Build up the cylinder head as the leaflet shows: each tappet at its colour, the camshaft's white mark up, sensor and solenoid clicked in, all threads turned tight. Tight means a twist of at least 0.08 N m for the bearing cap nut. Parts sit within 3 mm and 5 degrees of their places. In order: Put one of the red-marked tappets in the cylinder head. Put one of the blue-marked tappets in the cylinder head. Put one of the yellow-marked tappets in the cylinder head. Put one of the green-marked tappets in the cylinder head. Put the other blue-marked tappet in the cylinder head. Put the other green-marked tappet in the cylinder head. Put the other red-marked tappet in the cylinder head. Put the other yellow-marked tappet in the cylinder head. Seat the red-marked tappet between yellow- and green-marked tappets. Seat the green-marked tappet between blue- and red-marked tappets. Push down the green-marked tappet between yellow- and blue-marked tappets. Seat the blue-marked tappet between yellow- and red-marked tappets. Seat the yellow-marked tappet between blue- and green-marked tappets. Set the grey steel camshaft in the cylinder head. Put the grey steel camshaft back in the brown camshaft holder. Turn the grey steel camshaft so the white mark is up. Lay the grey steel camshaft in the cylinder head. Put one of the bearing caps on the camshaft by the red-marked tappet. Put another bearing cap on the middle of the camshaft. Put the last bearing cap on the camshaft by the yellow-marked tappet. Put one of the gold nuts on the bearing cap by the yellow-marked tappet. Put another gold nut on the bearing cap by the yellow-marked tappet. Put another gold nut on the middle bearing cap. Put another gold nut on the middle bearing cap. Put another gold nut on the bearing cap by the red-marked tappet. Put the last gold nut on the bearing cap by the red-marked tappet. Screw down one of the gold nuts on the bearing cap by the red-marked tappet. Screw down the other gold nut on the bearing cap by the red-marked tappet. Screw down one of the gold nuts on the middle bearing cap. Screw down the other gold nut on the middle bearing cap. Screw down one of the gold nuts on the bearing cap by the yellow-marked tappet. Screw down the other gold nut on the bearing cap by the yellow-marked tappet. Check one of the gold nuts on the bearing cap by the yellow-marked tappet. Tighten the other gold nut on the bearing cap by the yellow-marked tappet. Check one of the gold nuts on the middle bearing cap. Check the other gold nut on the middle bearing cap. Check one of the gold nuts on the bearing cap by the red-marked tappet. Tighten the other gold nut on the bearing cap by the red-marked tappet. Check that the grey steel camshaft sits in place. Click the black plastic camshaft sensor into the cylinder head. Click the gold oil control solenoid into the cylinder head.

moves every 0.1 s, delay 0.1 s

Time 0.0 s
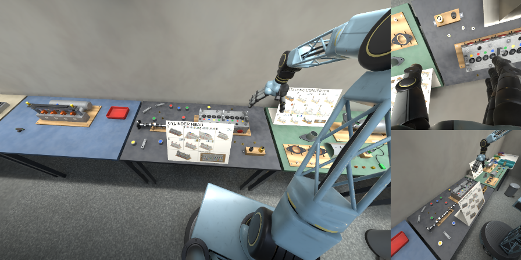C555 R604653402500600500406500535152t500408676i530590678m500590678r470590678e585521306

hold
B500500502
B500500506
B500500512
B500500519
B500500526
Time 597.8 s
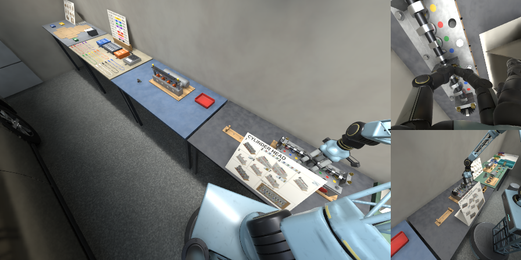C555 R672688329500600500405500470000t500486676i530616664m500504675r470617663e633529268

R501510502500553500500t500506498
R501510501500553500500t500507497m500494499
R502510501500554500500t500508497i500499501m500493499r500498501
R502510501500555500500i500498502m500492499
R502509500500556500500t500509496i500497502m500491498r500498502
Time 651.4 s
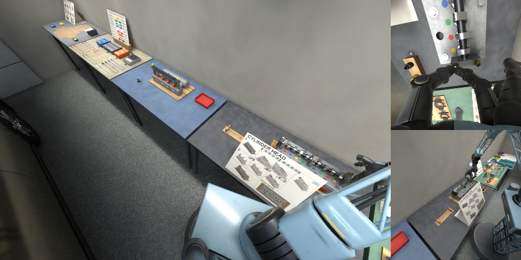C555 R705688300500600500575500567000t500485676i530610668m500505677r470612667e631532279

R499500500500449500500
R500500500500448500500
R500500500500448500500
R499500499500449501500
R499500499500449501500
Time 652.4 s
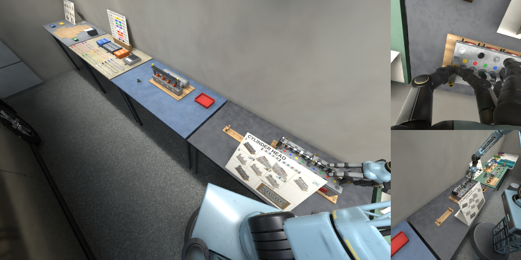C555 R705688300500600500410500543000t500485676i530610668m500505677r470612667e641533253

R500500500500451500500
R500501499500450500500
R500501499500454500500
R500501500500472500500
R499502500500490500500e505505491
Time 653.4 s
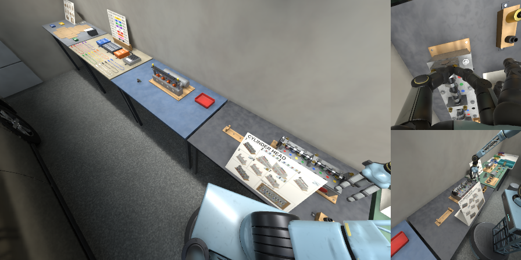C555 R705688299501600500416500446000t500485676i530610668m500504675r470612667e648539238

Rt500519491m500478489r500504497
Rt500528485i500495503m500465478r500502499
Rt500529484i500492505m500463477r500498501
R500509501500505501500i500492505r500496503
R500509501500522501500t500528485i500492505r500495504
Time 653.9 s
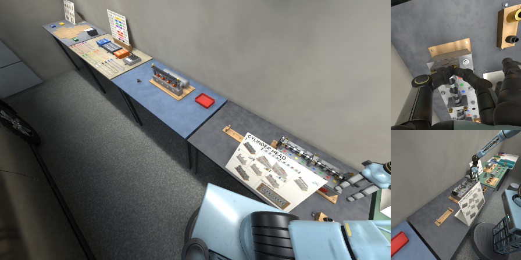C555 R705689299501600500416500446000t500487675i530607670m500503673r470613667e648540238

R500509501501540500500i500493504r500494504
R499509501501549500500t500529485m500463478r500497502
R499509501500551501500r500498501
R499509501500552501500t500527486m500466480r500498501
R500509501500552501500t500524488m500470484
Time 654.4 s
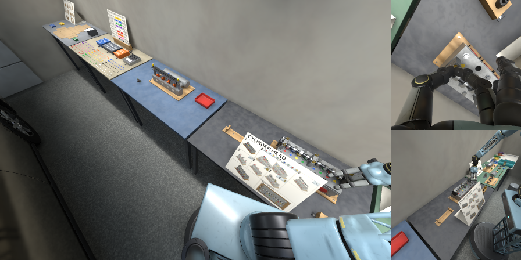C555 R705689300500600500401500511000t500486675i530598675m500502673r470607671e645536247

R500509501500552500500t500521491i500501499m500475488
R501509501500552500500t500519492i500503498m500478490
R501509501501553500500t500520491i500504497m500477489r500501499
R501509501501553500500i500504498m500476489
R502509501500554500500t500522490m500475488
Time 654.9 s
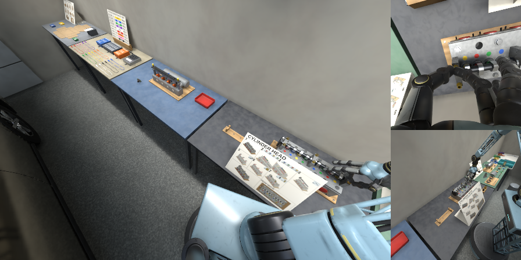C555 R705689300500600500452500588000t500486676i530600674m500502673r470605672e640533260

R502509500500554500500m500474487r500499500
R502509500500553500500t500523489m500474486r500498501
R502509499501553500500i500499500m500475487r500497501
R502509499500554500500m500474486r500497501
R502509499500554500500t500522490m500476488
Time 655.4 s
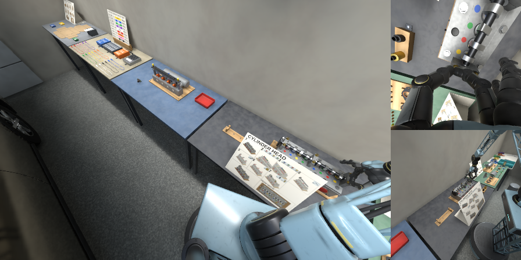C555 R705689300500600500547500588000t500485676i530602673m500502673r470604672e635532272

R501509499500554500500i500501500r500501500
R501509498500554500500t500518492i500502499m500481492
R501509498499553500500t500515494i500503499m500486495r500503499
R500509498499553500500i500504498m500484494r500503498
R500509498499554500500t500516493r500503498
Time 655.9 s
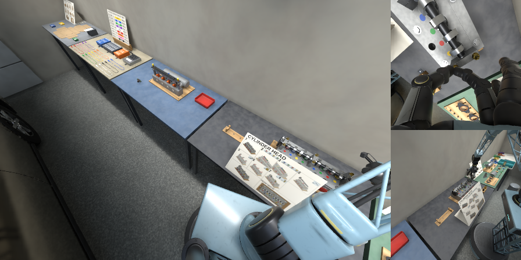C555 R706689300499600501600501509000t500485676i530604672m500502674r470604672e630533285

R500509498499554500500t500517493m500482493
R499509498499553500500t500518492m500481492
R499509498499552500500t500519492
R499509498499551500500t500520491m500480490r500499500
R498509499499551501500i500499500m500479490r500499501
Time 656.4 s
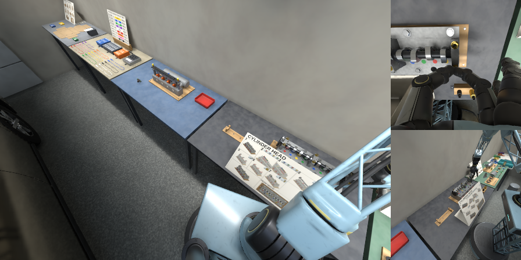C555 R706689299500600501563501422000t500485676i530607670m500501674r470607670e625537298

R498509499499551501500t500516493m500484494
R498509500499550501500t500513495i500501499m500488497r500501499
R498509500500549500500t500510496i500504498m500493499r500503498
R498509500500549500500t500509497i500505497m500496500r500505497
R498509501499548501500t500510496i500505497m500494499r500505497
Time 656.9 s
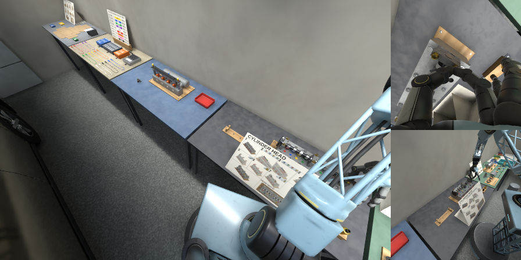C555 R706689299501600501475501403000t500484676i530607670m500501674r470607670e620542310

R498509502499547501500t500511496m500494499r500504498
R499509502500547501500t500509497i500503498m500497501r500503498
R499509502500546501500t500510497m500496501
R499509502500533501500m500495500r500501499
R499509502500515501500t500511496m500494499
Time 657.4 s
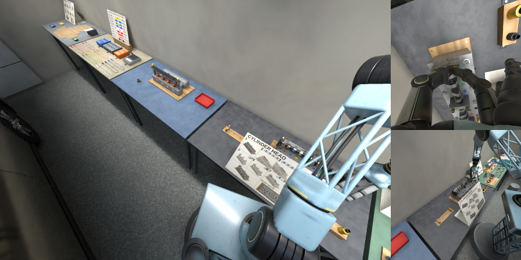C555 R705689299501600500410500457000t500483677i530613666m500501673r470613666e616550322

Rt500512495m500493498
Rt500513495m500492498r500499500
Rt500511496m500494500r500499501
R500503502t500508498m500498502r500501500
R500496502i500502498r500502499
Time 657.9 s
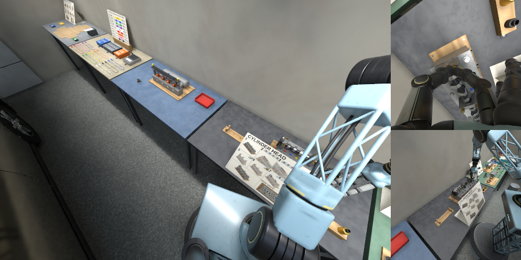C555 R705689299500600500405500468000t500484677i530613666m500501674r470614666e615551324

R499494501500487500500t500509497i500503498m500497500r500502498
R499496500500468500500t500509496i500502499m500495498r500504497
R500498500501457500500t500510496m500493497e506486483
R502499500501467500500i500498501m500492497r500506495
R500500500500486500500t500511495i500499501m500491496r500503498
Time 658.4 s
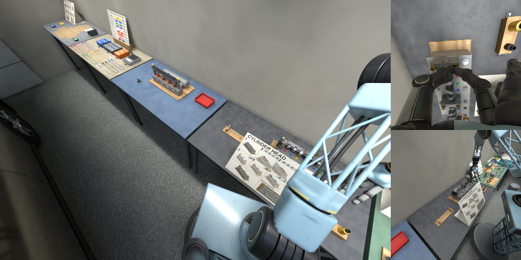C555 R705688299500600500430500429000t500485677i530616664m500503676r470617664e615546319

R500500500t500512495i500498501m500490495r500501499
Ri500498501m500488495
R500500500500499500500t500508497i500492505m500495499r500494505
R499500500500493500500t500504498i500492505m500500501r500493505
R500500500500487500500i500494504r500495503
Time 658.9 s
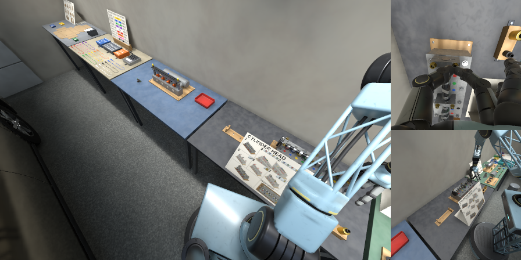C555 R705688299500600500436500423000t500485677i530610668m500504677r470615665e616546317

R501500499500484500500t500503498i500499500r500499500
R500500500500483500500i500502499m500499499r500499500
R500500500500483500500i500503498m500499499r500498501
R500500500500484500500i500503498r500499501
R500500500500484500500
